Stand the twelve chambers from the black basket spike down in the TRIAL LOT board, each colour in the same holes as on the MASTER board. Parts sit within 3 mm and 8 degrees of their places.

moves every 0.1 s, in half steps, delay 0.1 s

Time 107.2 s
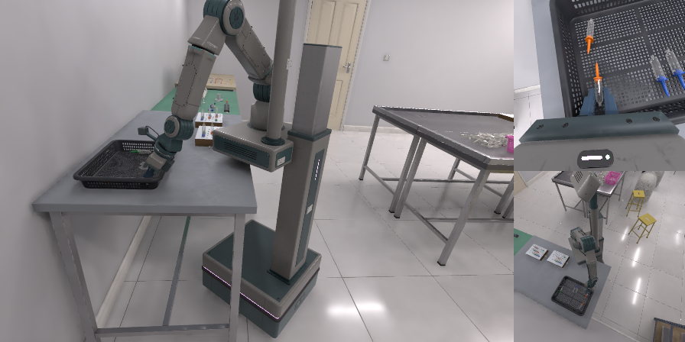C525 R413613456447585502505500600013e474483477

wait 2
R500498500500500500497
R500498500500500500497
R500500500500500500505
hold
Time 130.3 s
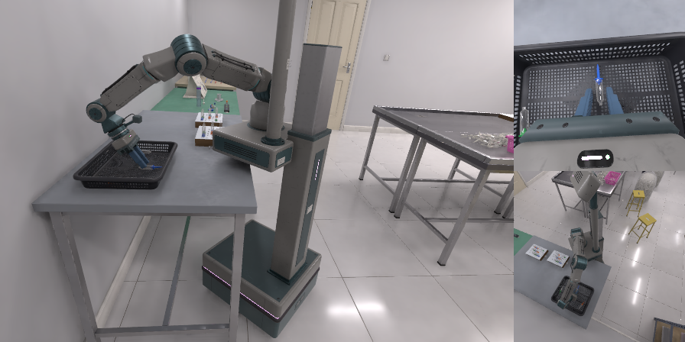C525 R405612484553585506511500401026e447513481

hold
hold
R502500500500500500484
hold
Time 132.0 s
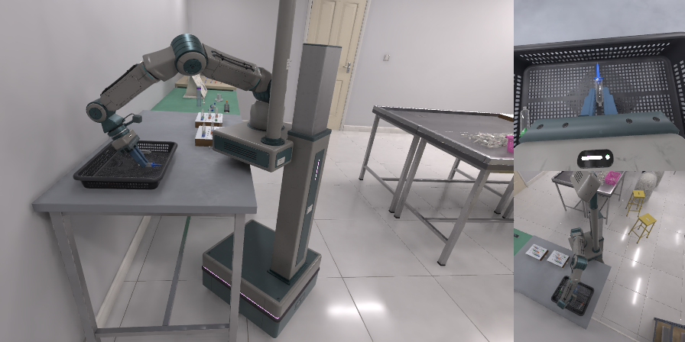C525 R405608484553585506511500401013e448508481

R502428500
R502452500
R500476500
hold
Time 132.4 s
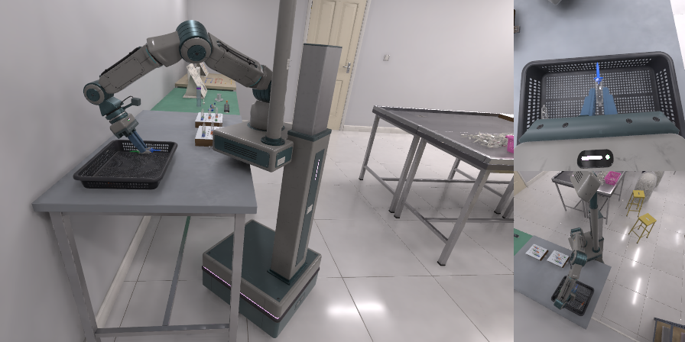C525 R405595484553585506511500401013e451501483

hold
hold
R505496514
R513488532496498501500
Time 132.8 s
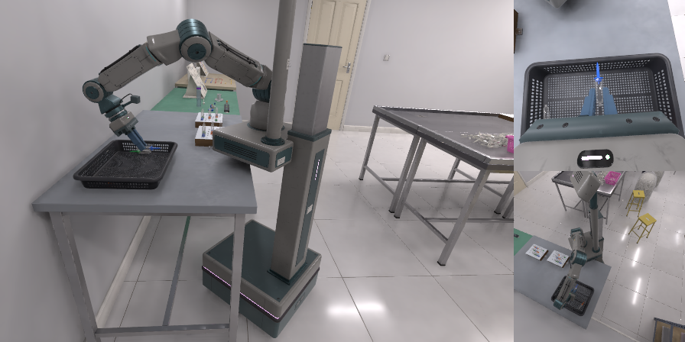C525 R405594485553585506511500401013e451501483

R522478559485490500500e512456519
R531472580473482501500
R535468589460476502500
R537468592452470502500
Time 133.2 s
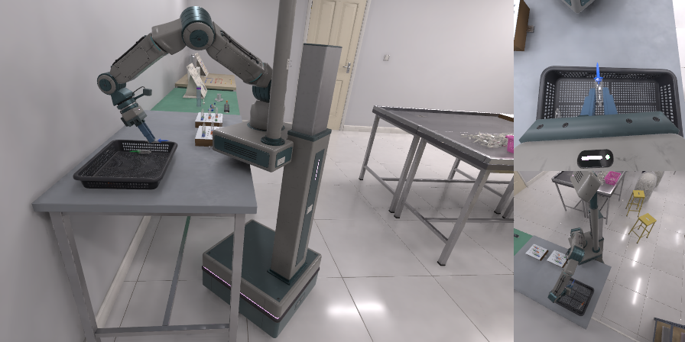C525 R411589500552585496522482404013e453488491

R539470590449468506500
R539472590450466510500
R541472591450466512500
R543472591449468514500
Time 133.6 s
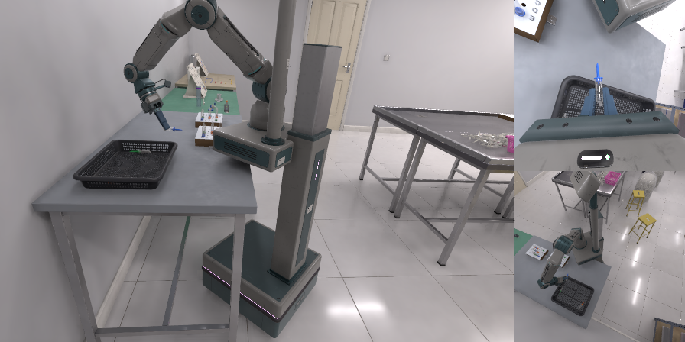C525 R420582519550583476545451425013e453475510

R544474589450468518500e505462588
R546476588451468521500e506470584
R546480588451470523500e503478587
R546482590451470525500
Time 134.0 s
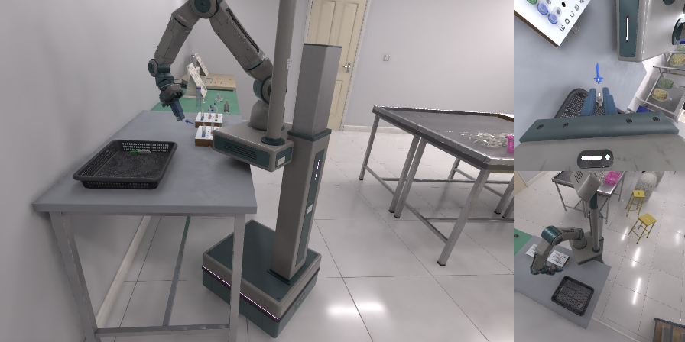C525 R429577538545578457567438459013e454468529

R550482589452472527500
R550484589455472530500
R552488587455474532500
R552490587456474534500
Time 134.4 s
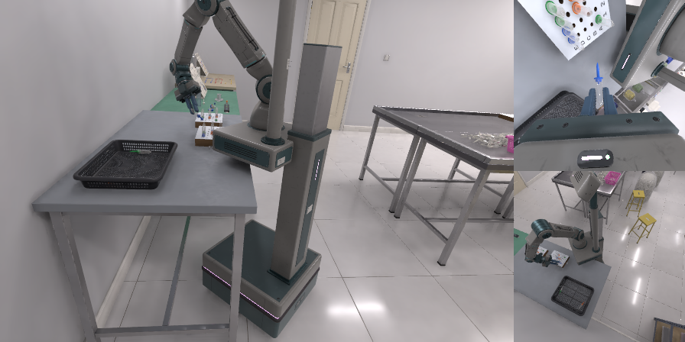C525 R440574556539569439585447495013e455466549

R555492586458476537500
R557492584457478539500
R557496584457480541500
R557502584461482542500e508532593
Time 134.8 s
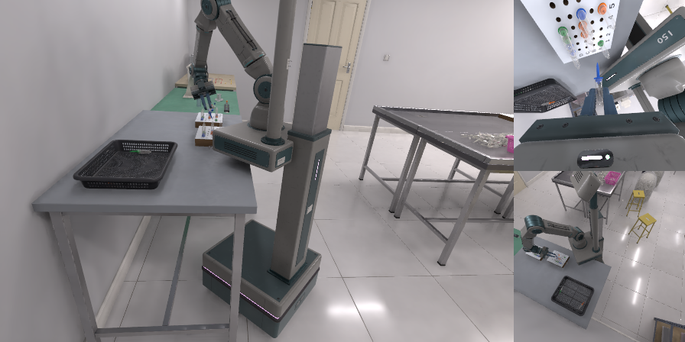C525 R452573574532557424595476522013e457469569

R554522580468486535500
R548544570477490525500
R530560545488494514500
R514564520497498505500
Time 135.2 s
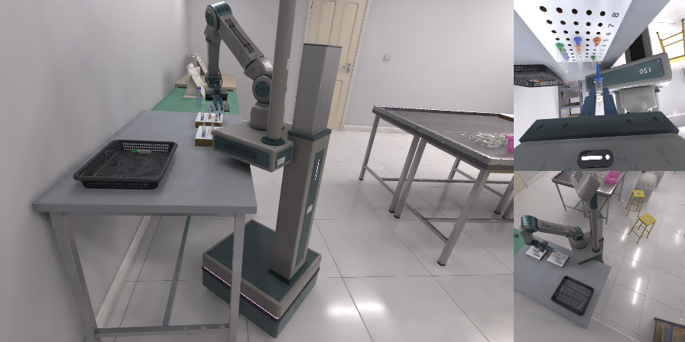C525 R461581589527548417595500530013e457480587

R503548503
R500530500
R500514500
hold
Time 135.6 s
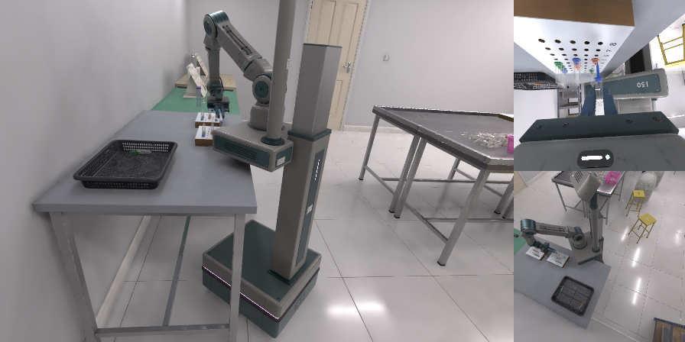C525 R462588589527549417595501531013e454485590

hold
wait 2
R500506500
R500514500
R500524502
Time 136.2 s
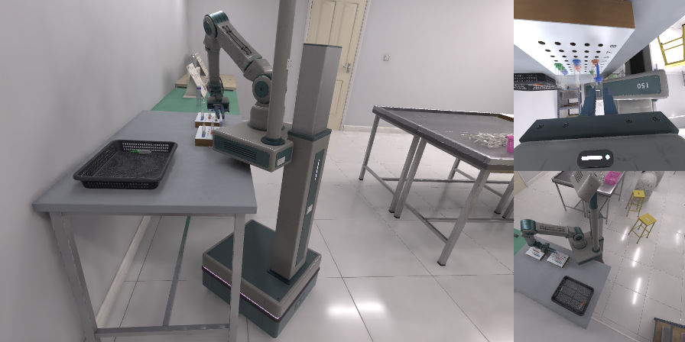C525 R462589589527549417595501531013e454486591

R498530501
R498536500
R500534500
R500526500
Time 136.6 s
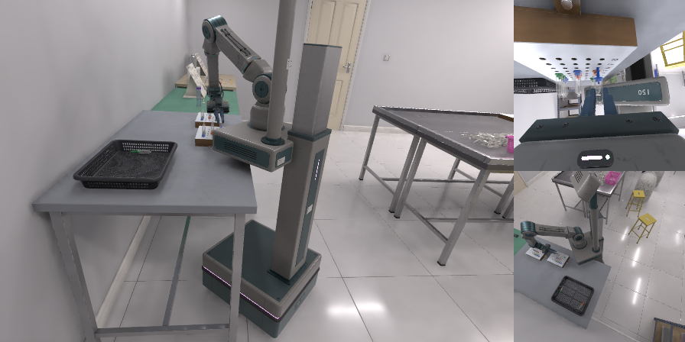C525 R462596589527549417595501531013e452491593

R500516500
hold
hold
hold
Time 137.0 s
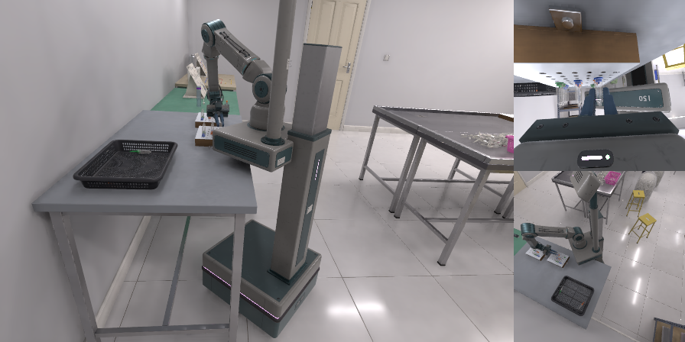C525 R462599589527549417595501531013e451493594

R500500500500500500515
R500500500500500500509
hold
hold
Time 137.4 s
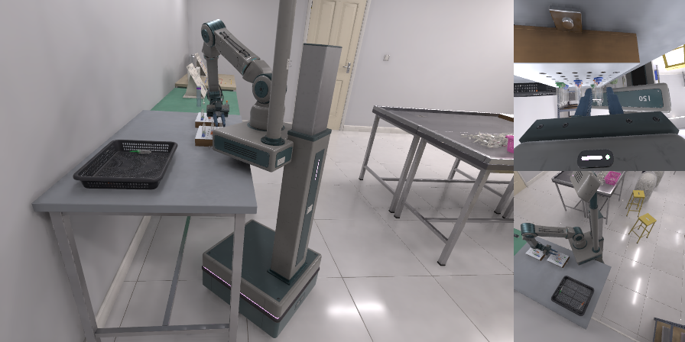C525 R462599589526549417595501531022e451493594

hold
hold
R500482500
R500460498
R492432490499498504500e515448467
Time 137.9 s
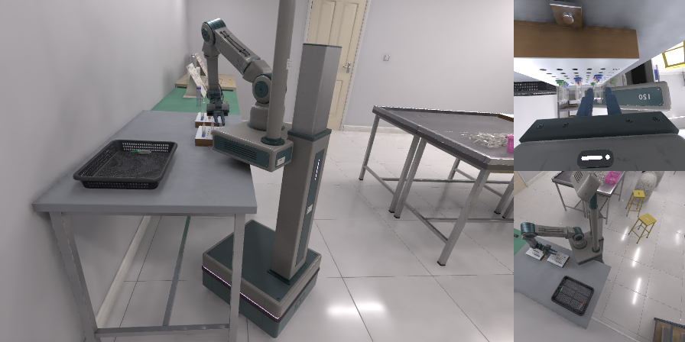C525 R462595589526549417595501531022e452490593

R477414476500494510500
R452430453499482529500
R435460432497470545504
R429482429497462553500
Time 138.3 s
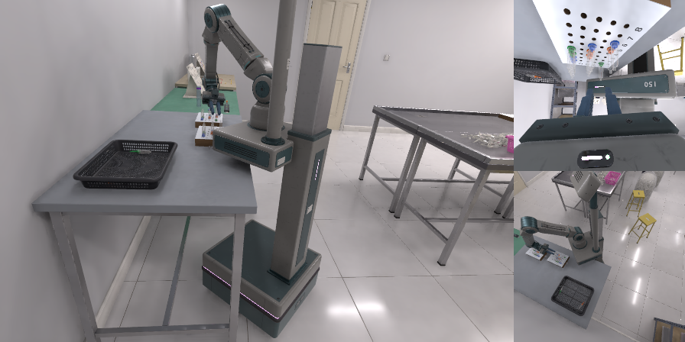C525 R453581580527553420589519542022e457476582

R434492434496458557500
R441496438496456557500
R441498438497456555500
R442498436497454555500
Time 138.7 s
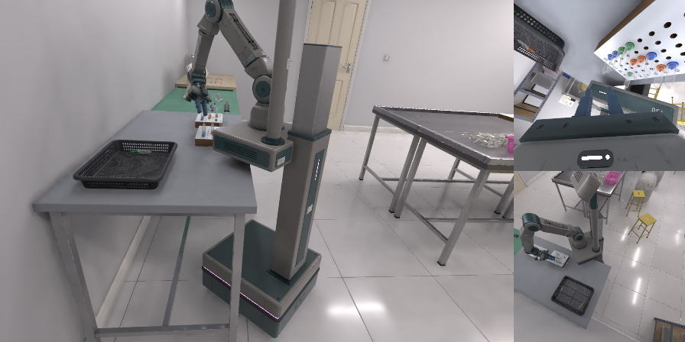C525 R439580566527563427556551565026e459470574

R444500436497452553500
R446500435498452551500e501486463
R444500434498450551500
R447502431498448549500
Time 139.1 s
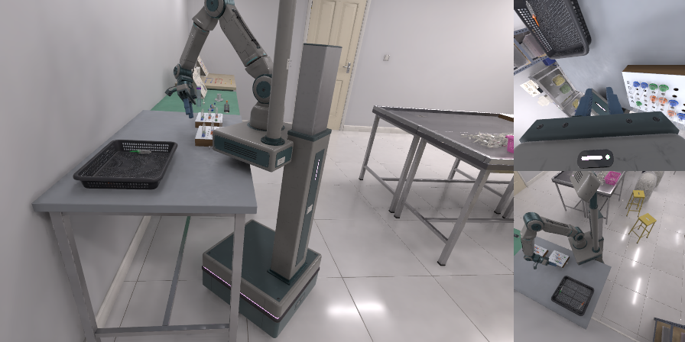C525 R427580552527572436507565575026e459467567

R449502432499446547500
R449504432499446545500
R450504430499444543500
R452504428498442541500
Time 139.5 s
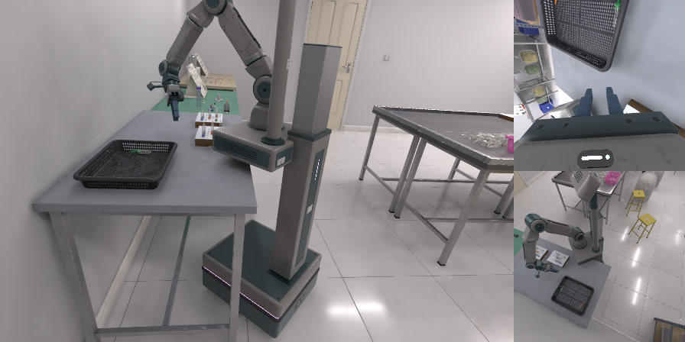C525 R417581537526580445455560567026e458466561

R454506429499442539500
R456508429499440539500
R456508427499438537500
R457508425499438535500
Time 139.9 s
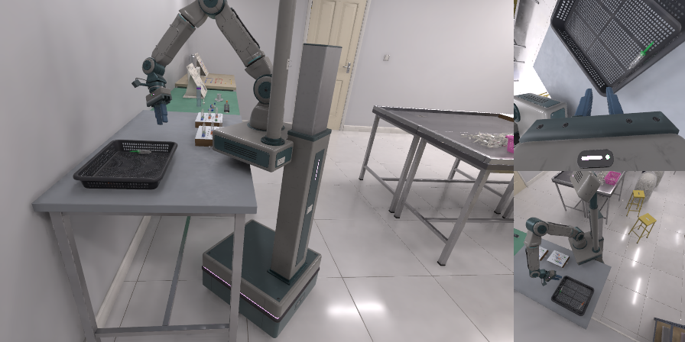C525 R407583522525586456417542536026e454468555

R459508426500438533500e475514459
R461508426500436531500
R463510425499436529500
R464512423499436527500
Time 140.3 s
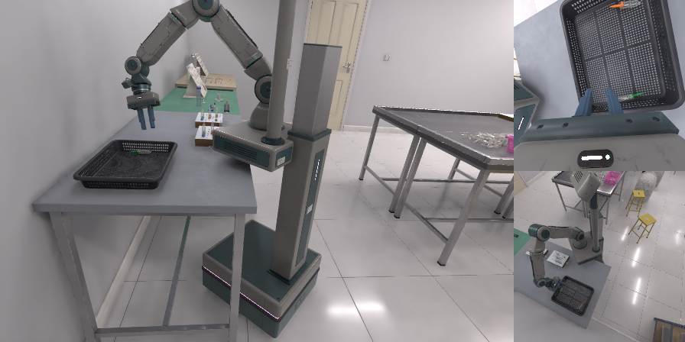C525 R398585506523591467403521492026e448472546

R464512423502434525500
R466512423502432523500
R468512422501432521500
R470512422501432519500
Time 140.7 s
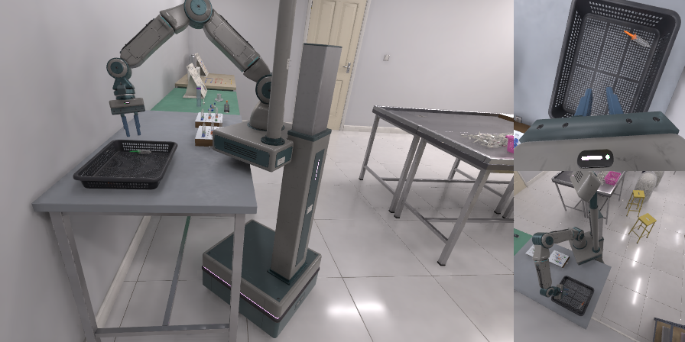C525 R391588490521595478417506445026e442479537

R470514420502432517500
R471514418502432515500
R471516417503432513500
R473520411504434509500e478566422
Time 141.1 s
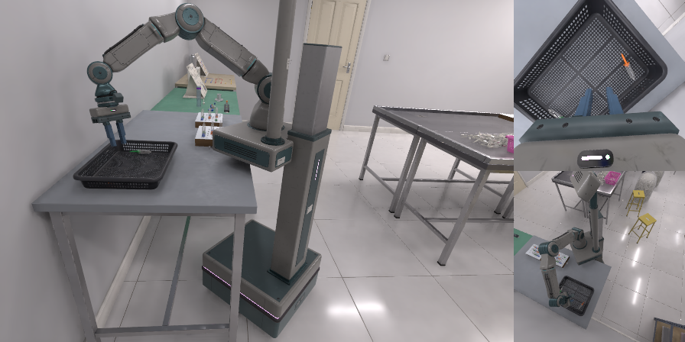C525 R385591472519598490454500411026e436490525

R472526406504442507500
R475536419503462505500
R482542442500482502500
R491538471
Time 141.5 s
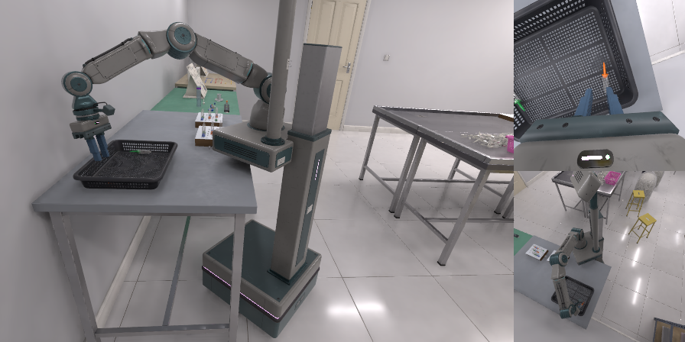C525 R380598455518598498483501401026e432506509

R497528489500500502500
R500514500
hold
R500500502
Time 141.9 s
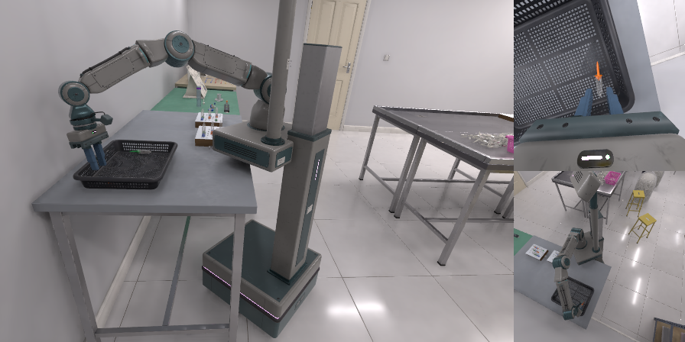C525 R379602454517598498484500401026e431509508

hold
hold
R500516500
R500532502500502500500
R500544502
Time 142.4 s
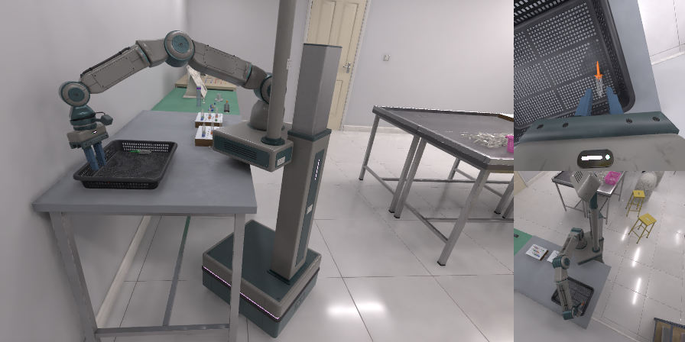C525 R379604454517598497483500401026e431511508

R500546500
R500540500
R500530500
R500516502
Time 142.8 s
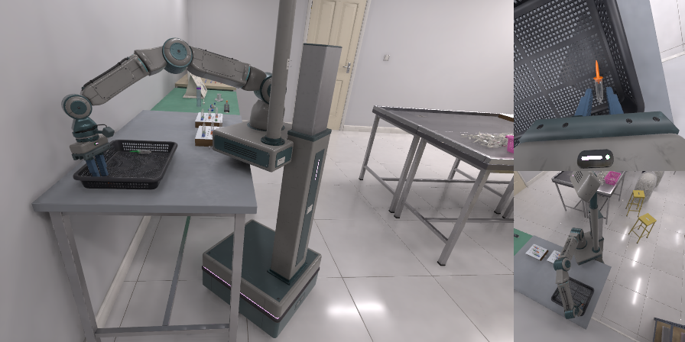C525 R379613454517598498483501402026e430516507

hold
hold
R500498500500500500484
hold
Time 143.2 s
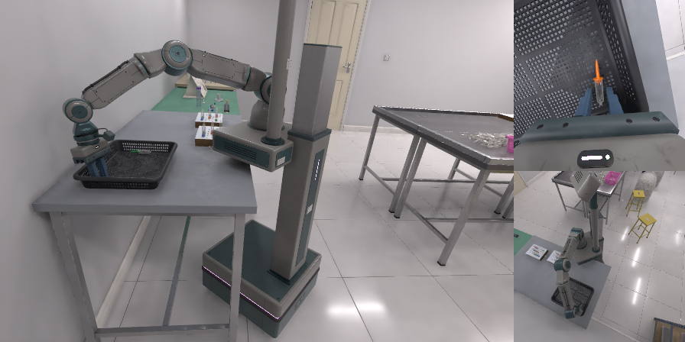C525 R379614454517598497483500402021e429517507

R500500500
hold
R500500500500500500497
R500500500500500500497
R500500500500500500505
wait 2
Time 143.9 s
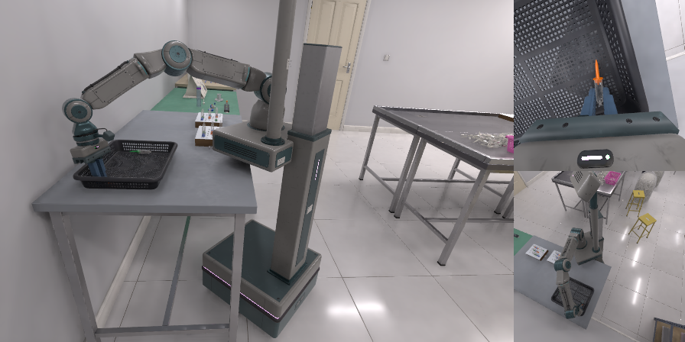C525 R379614454517598497483501402013e429517507

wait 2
R500486500
R503472503500502500500
R517460513500514500500
R532458520500526500500
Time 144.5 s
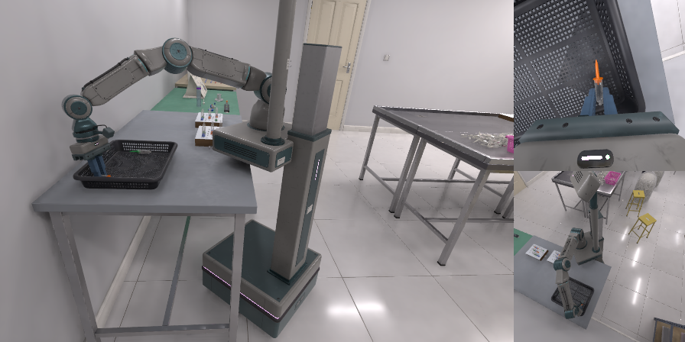C525 R380610455517598497479501402013e430512509

R541476527500532500500
R543502525498532500500
R529526517498522500500
R513534507
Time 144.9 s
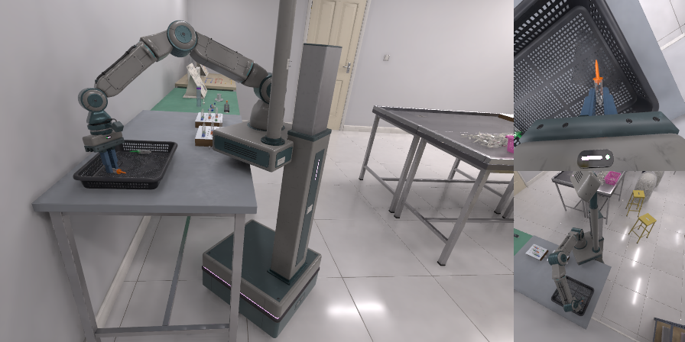C525 R388609460516599493459500409013e433501514

R503534503500502498500
R500526500
R500514500
hold
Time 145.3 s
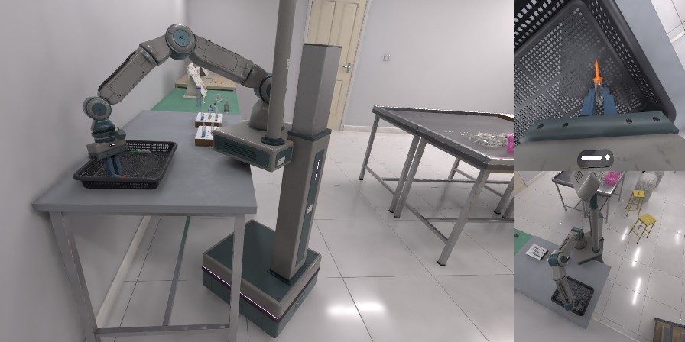C525 R389614460516598493458500409013e431504513

hold
R500500500500500502514
R500500500500500502510
R500500500500500500500
hold
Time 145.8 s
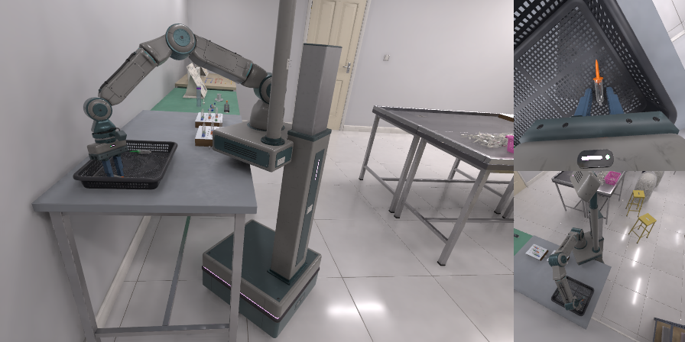C525 R389614460515599492458500409023e432504513

hold
R500498500497500495500
R500498500495500488500
R500498502489500477500
